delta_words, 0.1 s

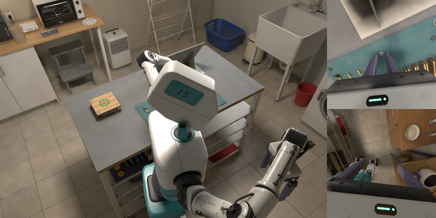R 382 893 473, 0 100 0, 18 0 -98, 128. L 19 1230 1370, 0 100 0, 96 0 28, 29. Base. Camera 2132, -3 72 70, 100 4 0

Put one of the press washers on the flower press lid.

R right 0 L down 15 tipaway 0 B500500500
